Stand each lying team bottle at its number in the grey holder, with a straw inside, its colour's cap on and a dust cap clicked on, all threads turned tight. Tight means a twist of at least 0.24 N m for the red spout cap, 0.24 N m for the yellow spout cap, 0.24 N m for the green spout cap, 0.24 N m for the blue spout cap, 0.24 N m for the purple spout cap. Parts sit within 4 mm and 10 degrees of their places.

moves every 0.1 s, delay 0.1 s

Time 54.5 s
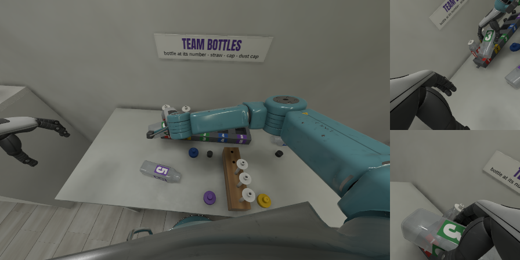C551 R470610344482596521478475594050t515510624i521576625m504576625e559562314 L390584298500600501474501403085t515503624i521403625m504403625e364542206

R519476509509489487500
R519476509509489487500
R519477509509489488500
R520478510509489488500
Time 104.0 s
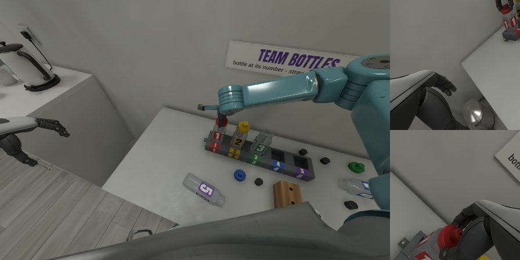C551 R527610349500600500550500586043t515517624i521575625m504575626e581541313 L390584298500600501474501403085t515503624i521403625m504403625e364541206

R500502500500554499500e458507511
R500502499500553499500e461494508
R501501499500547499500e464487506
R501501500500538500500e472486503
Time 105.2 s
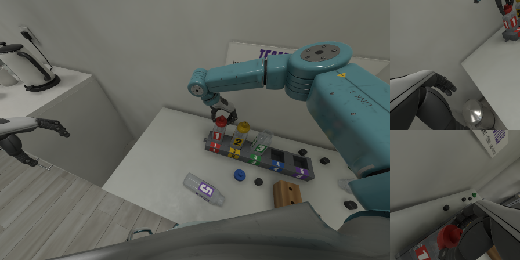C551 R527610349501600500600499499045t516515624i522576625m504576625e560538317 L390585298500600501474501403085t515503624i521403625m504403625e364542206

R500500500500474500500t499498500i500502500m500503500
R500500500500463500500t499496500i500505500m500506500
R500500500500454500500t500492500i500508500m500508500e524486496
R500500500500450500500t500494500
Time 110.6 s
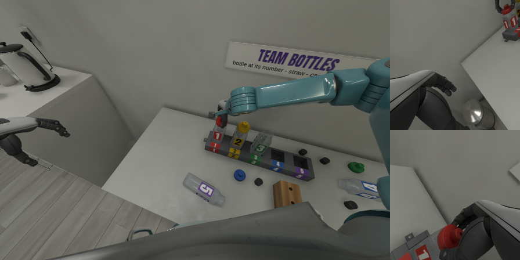C551 R527611349500600501517499599044t514516624i521575625m503575625e589541310 L390585298500600501474501403085t515503624i521403625m504403625e364542206

R501501500499550500500e457502517
R501501500500550499500
R501501500500550499500e463509510
R501501500500550500500e463496508
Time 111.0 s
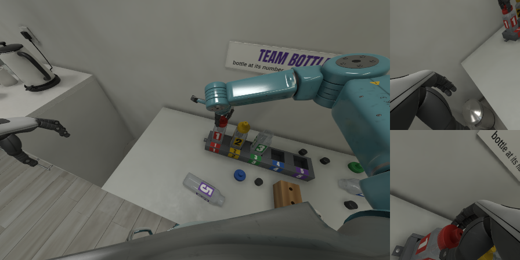C551 R527610349500600500573500568044t514516624i521575625m503575625e576542315 L390584298500600500474500403085t515503624i521403625m504403625e364542206

R501501499500548500500e463484506
R501501499500540500500e469483504
R500501500500529500500t504527494m501490497e478489502
R500500500500516500500
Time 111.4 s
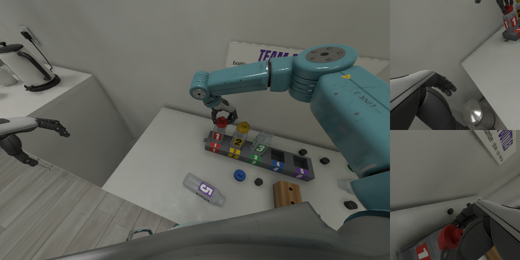C551 R527610349500600501600500501043t510517624i522574625m504576625e560537317 L390585298500600500474500403085t515503624i521403625m504403625e364542206

Rt511526495m500489497
hold
Rt514527495m499488497
Rt511520497i499488498m499491498
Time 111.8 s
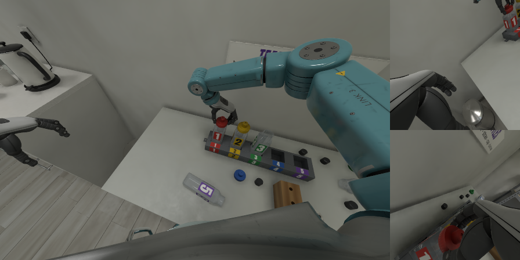C551 R527610349501600501600499493043t508517624i522574625m505576625e559537317 L390584298500600500474501403085t515503624i521403625m504403625e364542206

R500500499500499500500t503507499i499496499m500497499
R500500499500498500500t499500500i500501500m500501500
R500500499499498501500t499499500i500501500m500501500
R500500499499497501500t500499500i500502500m500502500
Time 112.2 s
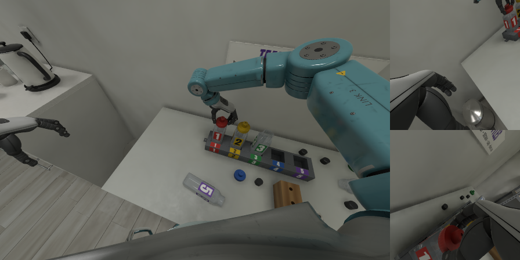C551 R527610349501600501600499495046t508515624i522575625m505577625e559537317 L390584298500600501474501403085t515503624i521403625m504403625e364542206

R500500500500488500500t500498500i500502500m500502500
R500500501500476500500t501495500i499506500m500506500
R499499501500464500500t504492500i499509500m500507500e514487498
R500499500500456500500t505495500
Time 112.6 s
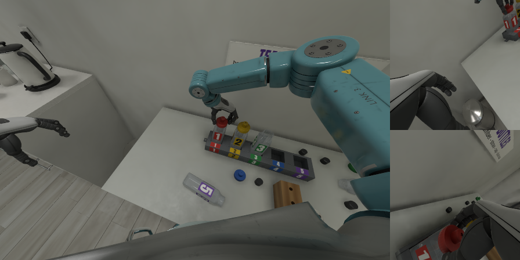C551 R527610349500600500598500520054t508511624i522579625m505582626e564534317 L390584298500600501474501403085t515503624i521403625m504403625e364541206

R500498500500452500500t505498501e528482494
R499499500500452500500
R499499500500456500500t502501500
R500496499500462501500e529490490
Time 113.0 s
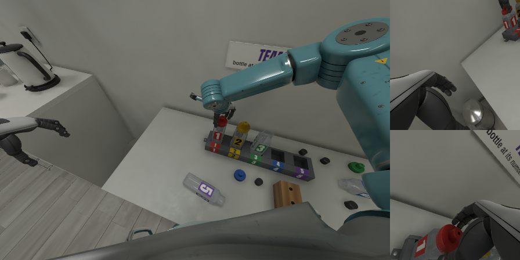C551 R527610349501600500562499579063t514508625i522585625m505585625e576528314 L390584298500600500474501403085t515503624i521403625m504403625e364542206

R501483499500477501500e522485491
R503470500500491500500e517481490
R511465501500496500500e521482487
R523468502500495500500e532483481
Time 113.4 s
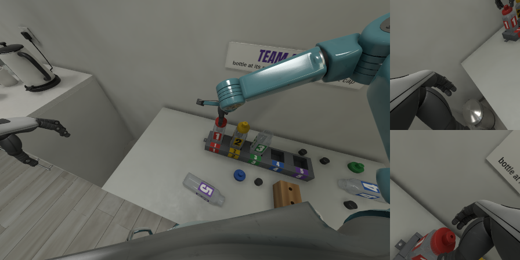C551 R527603349500600501536499593062t515508624i522585625m505586625e582523311 L390585298500600501474501403085t515503624i521403625m504403625e364542206

R537478503500490501500e548497473
R548489503500485500500e559512465
R553497503500482500500e560524458
R553499504500482500500e555527453
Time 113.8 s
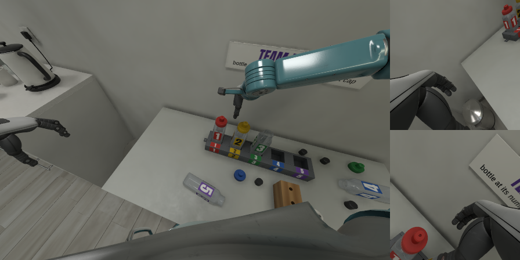C551 R545593350500600501519499598062t515508624i522585625m505586625e608524295 L390584298500600501474501403085t515503624i521403625m504403625e364542206

R553500504500482500500e546525451
R553500503500481500500e535521452
R549503502500482500500e527519458
R544509502501484499500e517518467
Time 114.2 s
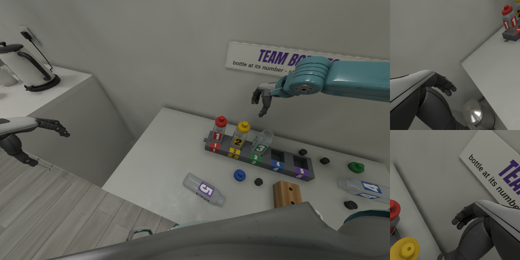C551 R565593351499600500495500600062t515508624i522585625m505586625e622532280 L390585298500600501474501403085t515503624i521403625m504403625e364542206

R537522502500484499500
R530535502500482499500
R522544502500481499500
R515549501500481499500
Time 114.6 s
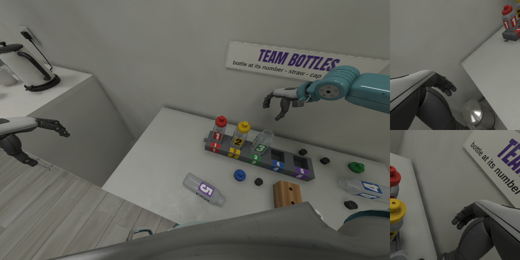C551 R582604352499600500466500594062t515508624i522585625m505586625e627539270 L390584298500600501474501403085t515503624i521403625m504403625e364542206

R510552501500481499500
R507553501501482499500
R505554501501484500500
R503552501500487500500
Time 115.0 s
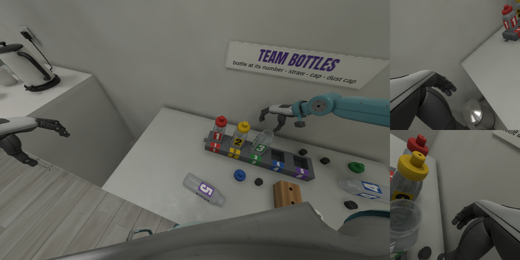C551 R586627353500600500443500582062t515508624i522585625m505586625e623543278 L390584298500600501474501403085t515503624i521403625m504403625e364542206

R501544500
R500533499501497499500
R500518499
R500506500
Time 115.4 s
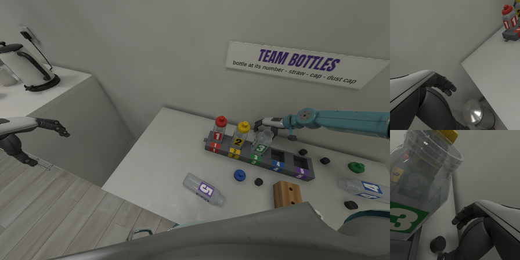C551 R587644353501600500435500576062t515508624i522585625m505586625e619551283 L390584298500600500474501403085t515503624i521403625m504403625e364542206

hold
hold
R499507498499500501500t501504500i500497500m500497500
R499515497t501506500i500494500m500491500
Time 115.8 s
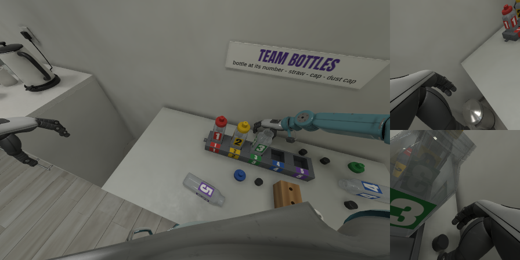C551 R587645353501600501435500576062t515508624i522585625m505586625e619552283 L390584298500600501474501403085t515503624i521403625m504403625e364542206

R499517498m500495500
R499515500t500505500i500495500m500495500
R500509500t500504500i500495500m500496500
Rt500504500
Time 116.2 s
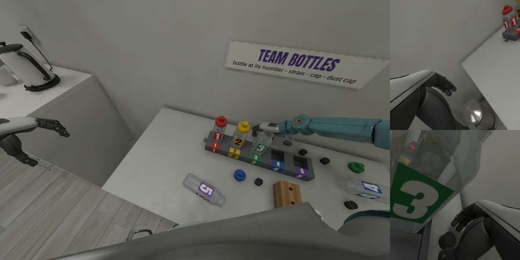C551 R587651352500600500435500576049t515515624i522579625m505578626e617556284 L390584298500600500474501403085t515503624i521403625m504403625e364542206

Rt500505500i499496500m500498499
Rt500501500i500499500m500499500
Rt500503500i500497500m500498500
R500502500t500501500i500498500
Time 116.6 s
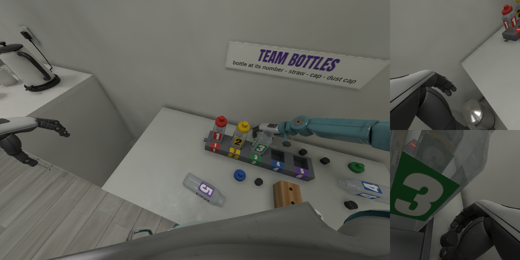C551 R587652352500600500435500576041t515519624i521575625m505575625e617556284 L390584298500600501474501403085t515503624i521403625m504403625e364542206

R500503500t500504500i500495500m499495500
R500503500t500504500i500495500m499495500
Ri500495500m500495500
Rt500503500i500495500m500495500
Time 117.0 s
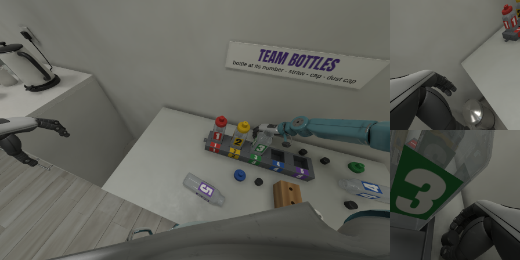C551 R587653352500600500435500576032t515522624i521569625m504570625e617557284 L390584298500600501474501403085t515503624i521403625m504403625e364542206

Rt500503500i500495500m500495500
Rt500504500i500495500m500495500
Rt500499500i500495500m500495500
R500498500t500504499i500498499m500499499
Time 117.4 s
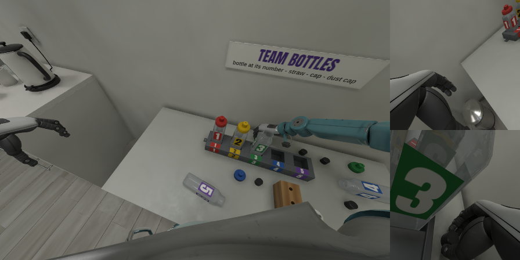C551 R587653352500600500435500576026t516524624i521564626m504565626e617557284 L390584298500600501474501403085t515503624i521403625m504403625e364542206

R500491500t500511497i500495498m500498498
R500481500t501519495i499492497m500496498
R500469500t501519495i499490497
R499463500i499489497m501494498
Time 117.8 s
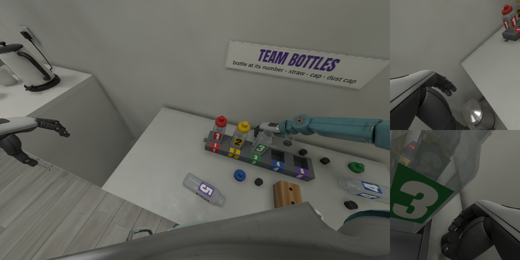C551 R587647352500600500435500576023t515526624i521564625m504565625e620552282 L390584298500600500474501403085t515503624i521403625m504403625e364542206

R499474499t502516496m501493498e506484495
R500491499499500501500e502494498
Re500500500
hold
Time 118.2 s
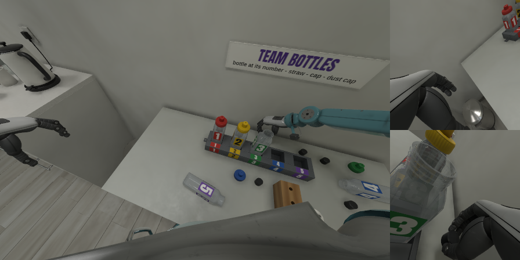C551 R587638352499600499435500576023t516526624i521563625m504565625e621548281 L390584298500600500474501403085t515503624i521403625m504403625e364542206

R499496500
R498478500498503502500
R496459499497506504500
R494450498497506504500
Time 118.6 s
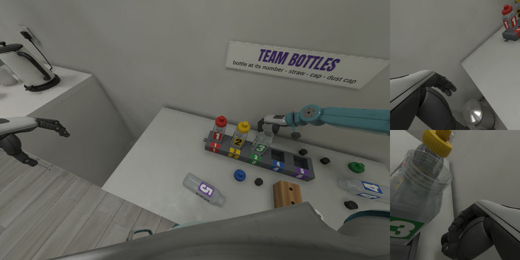C551 R586632352497600498437500578023t516526624i521563625m504565625e623544277 L390584298500600500474501403085t515503624i521403625m504403625e364542206

R490450497497505503500
R484453496498503502500
R478457493
R471462490500499500500
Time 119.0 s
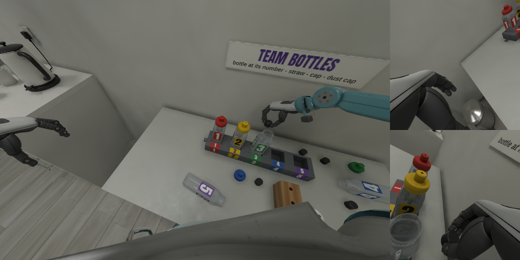C551 R580611350493600495442500582023t516526624i521563625m504565625e626540271 L390584298500600501474501403085t515503624i521403625m504403625e364542206

R464467488501497498500e501492500
R458474486503495496500e498491506
R455480485503493496500e495491512
R458487486502494497500e494492514
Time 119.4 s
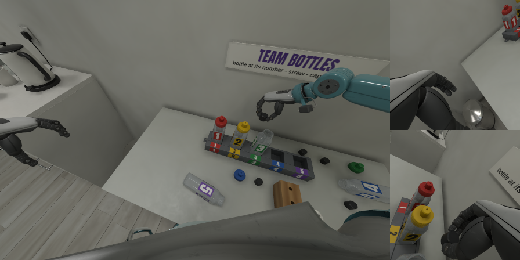C551 R567599346497600497439500579023t516526624i521563625m504565625e626538272 L390585298500600501474501403085t515503624i521403625m504403625e364542206

R463493488
R475501491501499500500
R487506495
R495506498
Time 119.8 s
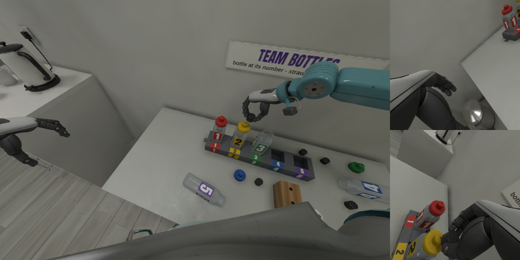C551 R551596340500600500435500576023t516526624i521563625m504565625e623535278 L390584298500600500474501403085t515503624i521403625m504403625e364542206

hold
hold
hold
R499501500
R497503500501500499500
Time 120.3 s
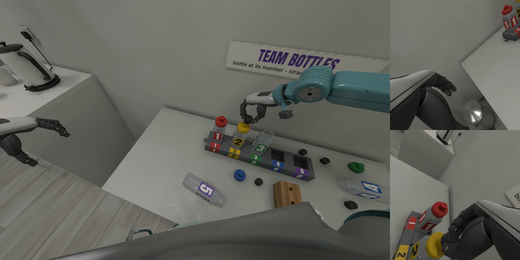C551 R550597340500600500435500576023t516526624i521563625m504565625e623536278 L390584298500600501474501403085t515503624i521403625m504403625e364542206

R497506500
R499509500
R500511500
R500512500
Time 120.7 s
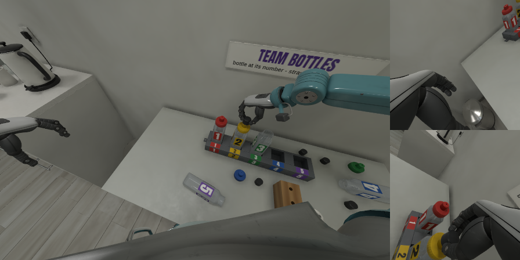C551 R550600340501600501435500576023t516526624i521563625m504565625e622536279 L390584298500600501474501403085t515503624i521403625m504403625e364542206

R500511500
R500508500
R500505500
hold
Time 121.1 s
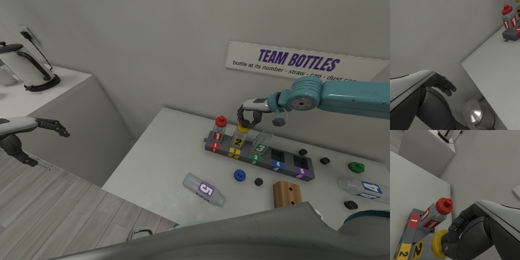C551 R550604340501600501435500576023t516526624i521563625m504565625e622537280 L390584298500600500474501403085t515503624i521403625m504403625e364542206

hold
Rt501513497i500492497m500495498
R501499500t500504499i500497499m500498499
Rt500499500i500501500m500501500
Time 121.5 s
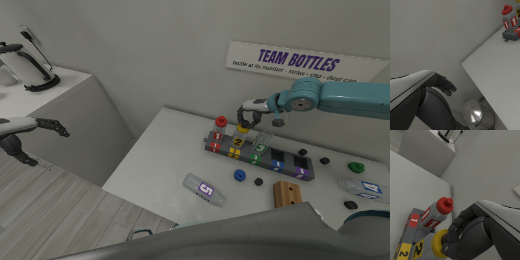C551 R550604340501600501435500576023t516526624i521564625m504565625e622537280 L390584298500600501474501403085t515503624i521403625m504403625e364542206

Rt500499500i500501500
Rt500499500i500502500m500502500
Rt500498500i500502500m500503500
Rt500495500i499507500m500508500
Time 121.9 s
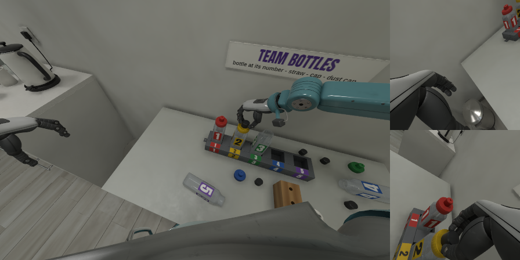C551 R550604340501600501435500576028t515524624i521566625m504567626e622537280 L390584298500600501474501403085t515503624i521403625m504403625e364542206

Ri500507500
Rt500498500m500504500
hold
Ri500501500
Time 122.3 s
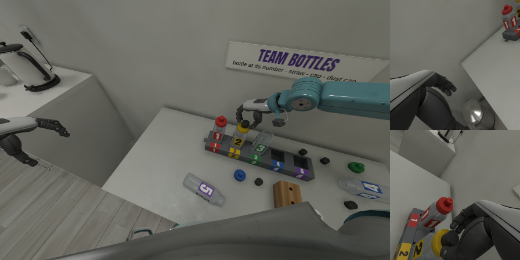C551 R550604340501600501435500576038t515520624i521573625m504574626e622537280 L390584298500600501474501403085t515503624i521403625m504403625e364542206

R500499500
R500498500499500500500
R501493500
R502487500499500501500
R504487496
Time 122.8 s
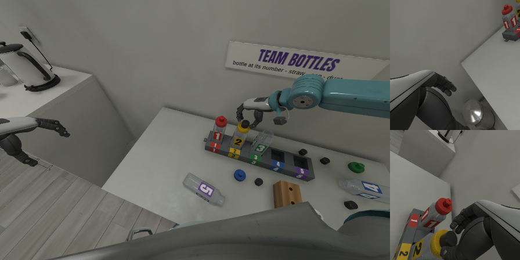C551 R550601340500600500435500576038t515520624i521573625m504574626e623537279 L390584298500600500474501403085t515503624i521403625m504403625e364542206

R507491492
R509497489
R509502490
R506509493
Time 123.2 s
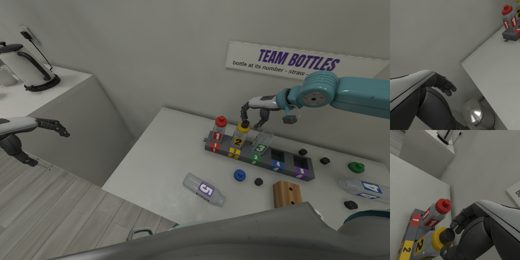C551 R553599336499600500435500576038t515520624i521573625m504574626e625538274 L390584298500600501474501403085t515503624i521403625m504403625e364542206

R503516497
R501518498
R502521498
R503521497i500502501
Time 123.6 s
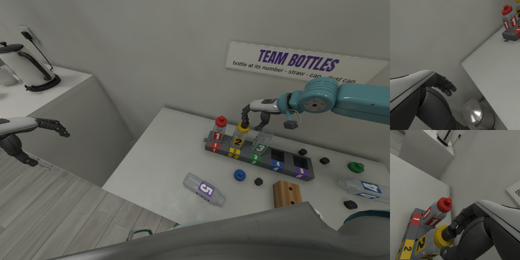C551 R553601337497600503434496575036t515520624i521571624m504571624e626539273 L390585298500600501474501403085t515503624i521403625m504403625e364542206

R503519497i500503502m501503502
R503509497i500504502m501504502
R503500497i500505502m501505502
R500496502i500504502m500504502
